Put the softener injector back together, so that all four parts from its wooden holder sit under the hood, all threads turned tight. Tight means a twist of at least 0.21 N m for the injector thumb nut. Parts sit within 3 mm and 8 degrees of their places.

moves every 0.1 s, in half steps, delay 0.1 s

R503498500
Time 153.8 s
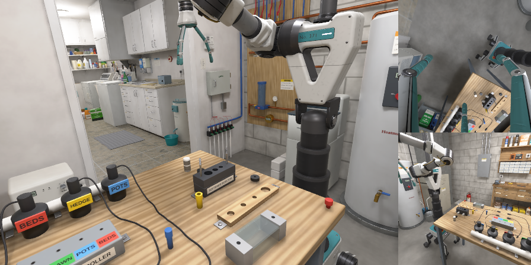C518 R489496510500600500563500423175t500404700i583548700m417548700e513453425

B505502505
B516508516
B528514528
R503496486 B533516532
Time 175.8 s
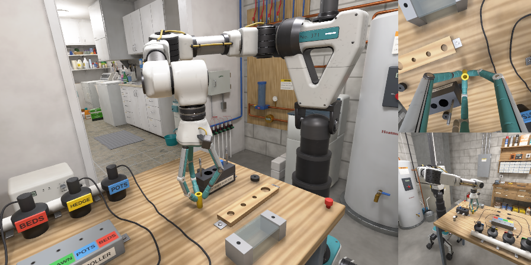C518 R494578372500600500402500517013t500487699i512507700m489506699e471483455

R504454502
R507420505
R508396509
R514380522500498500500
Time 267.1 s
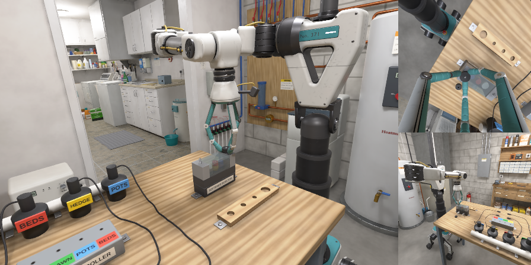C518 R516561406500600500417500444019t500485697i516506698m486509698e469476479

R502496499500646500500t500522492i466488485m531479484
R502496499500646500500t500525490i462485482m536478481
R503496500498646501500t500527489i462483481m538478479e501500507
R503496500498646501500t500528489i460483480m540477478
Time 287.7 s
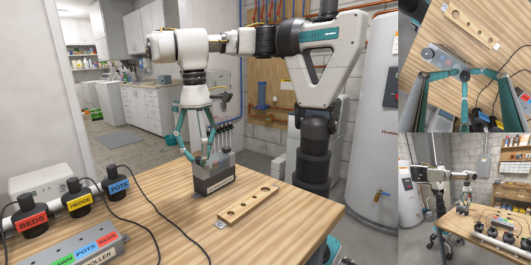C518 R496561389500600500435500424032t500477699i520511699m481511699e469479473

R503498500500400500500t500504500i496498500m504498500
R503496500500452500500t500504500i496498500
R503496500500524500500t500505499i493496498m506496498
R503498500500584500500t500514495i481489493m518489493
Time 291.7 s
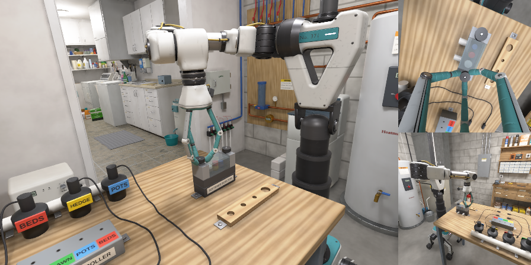C518 R495561389500600500554500416024t500483698i517509699m484509699e469475472

R502496499501382502500t500498499i501501499m498501499
R503498500501364502500m499501500e498500501
R504498499501358502500
R504498499500354500500t500501500
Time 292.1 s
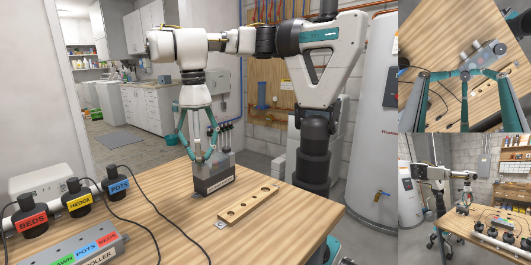C518 R495561388500600500591500459027t500481697i518510699m482510699e469476472

R504498499500354500500t500501500
R503498500500354500500t500499501i501500501m499500500
R503498500500354500500e500504503
R504498499500354500500t500498501
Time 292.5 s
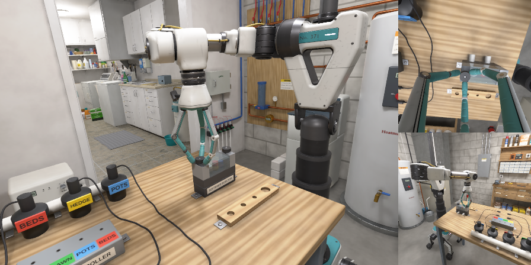C518 R495560388500600500589500546029t500480698i519510699m482511699e469477472

R504498499498354501500t500498501i500501500
R504498499498354501500t500498501m499501500
R503498500498352501500i501501500e500504506
R504498499500352500500t500499500
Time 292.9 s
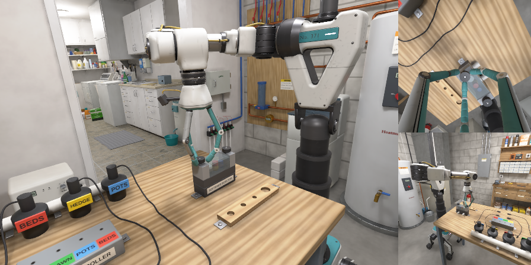C518 R495561388500600500538500593031t500478699i519511699m481511699e469477472

R504498499501354502500t500499500
R504498499501354502500
R504498502500354500500e500502506
R504498502500354500500
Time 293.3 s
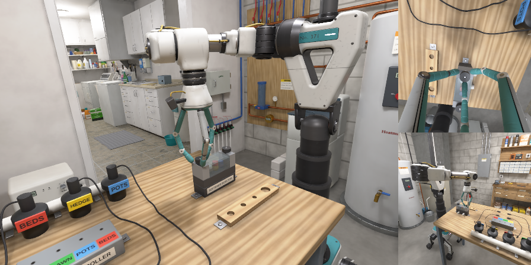C518 R495561388500600500459500591033t500477699i520511699m480512699e469478472

R504496502500354500500
R504498502500354500500
R503498500500354500500e500504506
R503498500500354500500
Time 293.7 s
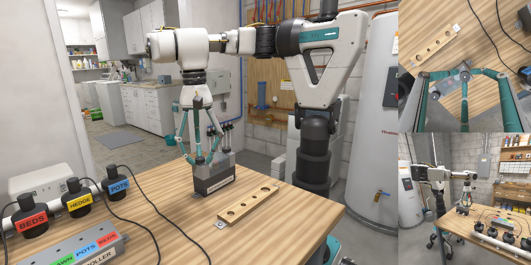C518 R496561388500600500403500525033t500477699i520511699m480512699e469478472

R503496500500352500500
R504498502500352500500
R503498503500354500500e500504506
R501498502500354500500
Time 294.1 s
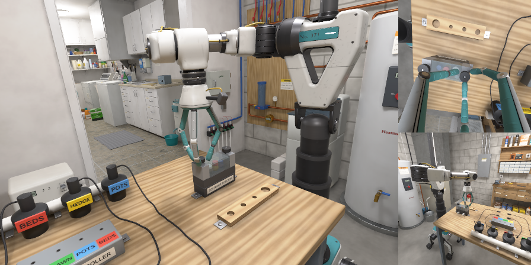C518 R496561388500600500415500447033t500477699i520511699m480512699e469479472

R501498502500354500500
R503496500500354500500e500498506
R503498500498378501500t500504500i496498500m503498500
hold
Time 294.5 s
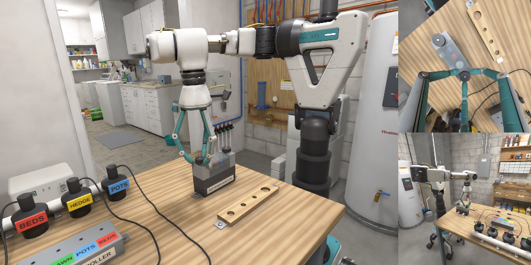C518 R495561389501600500469500405033t500478699i520511699m480512699e469479473

R503498500501488502500t500504500i496498500m503498500
R503498500501558502500t500504499i495497499m504497499
R504498499500608500500t500512496i484491494m515491494
R504498499500636500500t500512496m516491494
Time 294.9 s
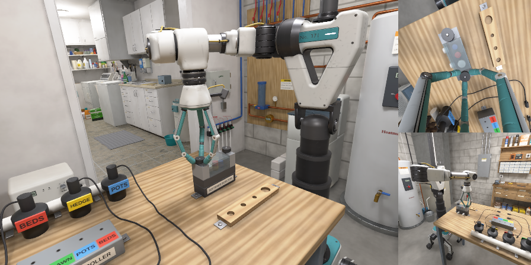C518 R496561389500600500466500406022t500483699i516508699m485509699e469478472

R503498500500644500500t500512496i483493493m515490494e500498503
R503496500500648500500i483493494m515490494
R504496499500648500500t500510497i483494494m514490495
R503496500500648500500
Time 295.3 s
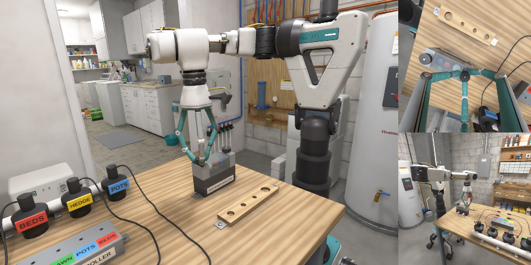C518 R496561388500600500409500459021t500484698i516507699m485509698e469478472

R503496500500648500500i484495495e500496506
R502496499500650500500t500509497m513490495
R502496499500650500500t500510497m514490495
R503496500498650501500t500511496i481494493m516489493
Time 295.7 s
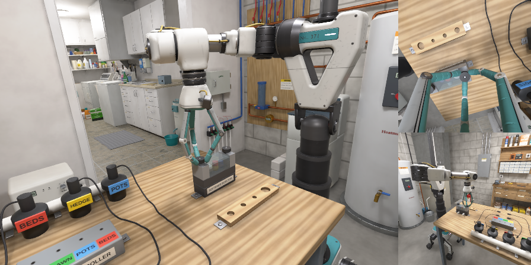C518 R496561388500600500404500529021t500484698i516508699m485509699e469478472

R503496500498648501500t500509497i485496495m513491495e500498506
R503496500500648500500
R503496500500648500500
R503496500500650500500i484495495m514491495e500496503
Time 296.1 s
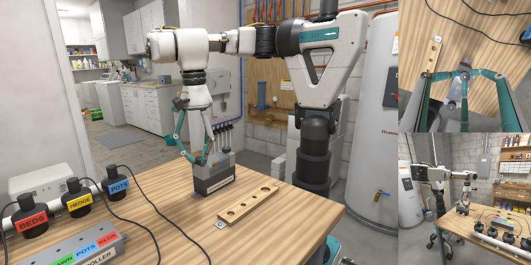C518 R495561388500600500465500594021t500484698i515508699m485509699e469478472

R503496500500650500500
R503496500500650500500
R503496500500648500500
R503496500500648500500e500494506
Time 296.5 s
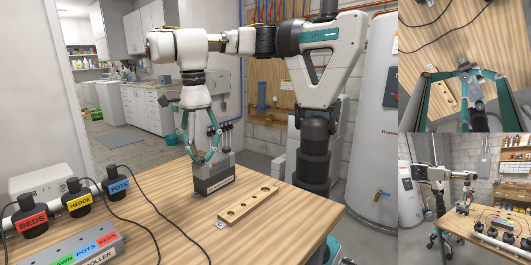C518 R495561388500600500535500594021t500484698i515508699m485509699e469477472

R503496500500648500500
R503496500500650500500
R503496500500650500500
R503496500500650500500e500496503
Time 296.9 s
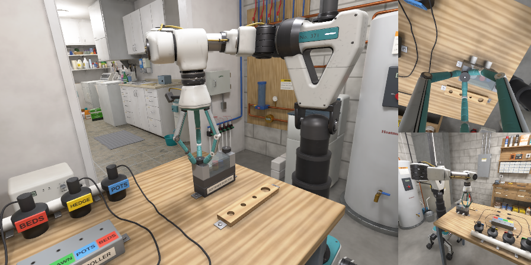C518 R495561388500600500596500529021t500484698i515508699m485509699e469477472

R503496500500650500500t500508498i484496495m513491495
R503496500500648500500
R503496500500648500500
R503496500500648500500e500498503
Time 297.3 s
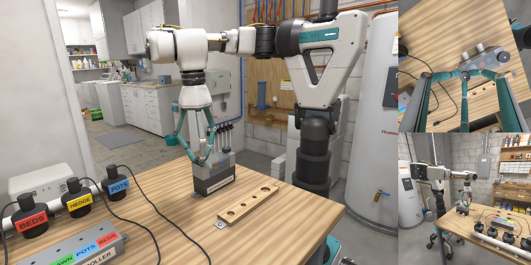C518 R495561389500600500591500459021t500484698i515508699m484509699e469476472

R503496500500626500500t500510497i482495494m516490494
R503496500500582500500t500511496i481494493m517489493
hold
hold
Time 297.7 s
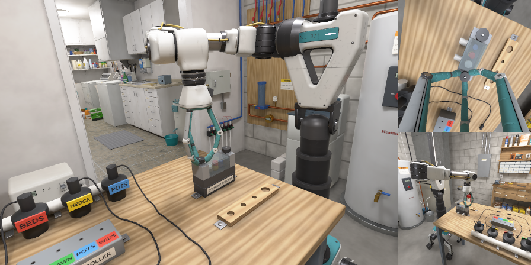C518 R495561389500600500550500413021t500484698i515509699m485509699e469476472

Rm518489493
Rt500511496i480493492
Rt500509498i484495495m514491495
R502496499500488500500t500503499i495498498m505497498
R502496499500472500500t500499500i501500500m499500500
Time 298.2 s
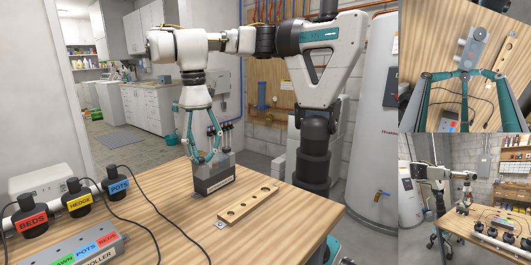C518 R495561389500600500547500412021t500484698i515509699m485509699e469476473

R502496499501434502500t500499500i501501500m499501500
R503496497501398502500t500498500i501501500m498501500e498498501
R503496497501372502500i501501500m498501500
R504498499500360500500i501500500m499501500
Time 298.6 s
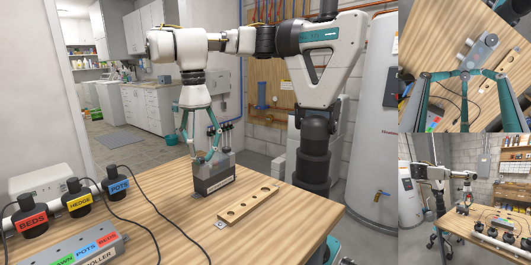C518 R495560388500600500582500442027t500481698i517511699m482510699e469475472

R503498500500356500500
R503498500500354500500e500506503
R503498500500354500500
R504498499498354501500t500499500i501500500
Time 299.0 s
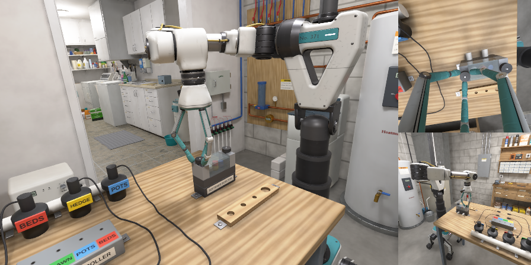C518 R495560388500600500600500508028t500481698i518510699m482511699e469476472

R504500499498354501500t500498500i501501500m499500500
R503498500498354501500t500497500e500502506
R504498499501352502500t500498501
R504496499501352502500i501500500m499501500
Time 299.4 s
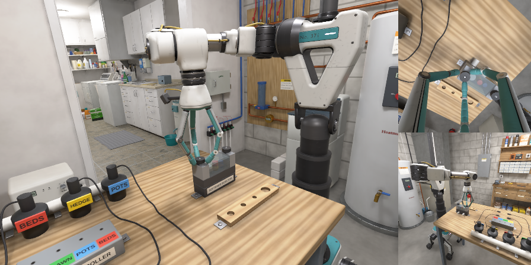C518 R495561388500600500556500583031t500478699i519511699m481511699e469477472

R504498499501354502500
R504498499500354500500t500499500
R503498500500354500500e500502506
R504498502500354500500
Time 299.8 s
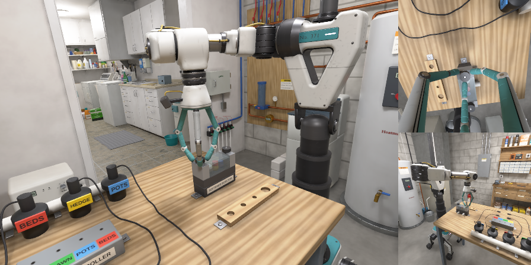C518 R495561388500600500479500598033t500477699i520511699m480512699e469478472

R504498502500354500500
R506498500500354500500
R504498502500354500500
R503498500500354500500e500502503
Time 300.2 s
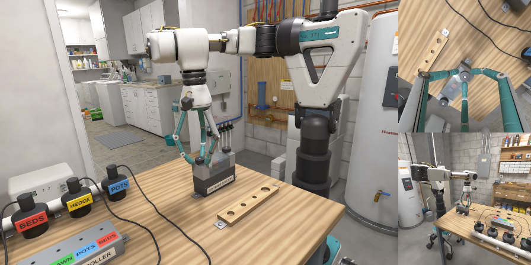C518 R496561388500600500421500561033t500477699i520511699m480512699e469478472

R504498502500352500500
R503496500500352500500
R503496500500354500500
R501496502500354500500e499500508
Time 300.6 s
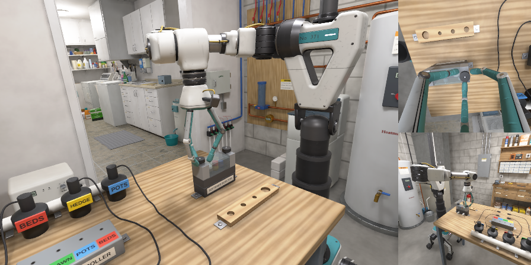C518 R496561388500600500401500485033t500477699i520511699m480512699e469478472

R501498502500354500500
R501498502500354500500
R503500500500354500500
R503498500500362503500t500502500i498499500m501499500
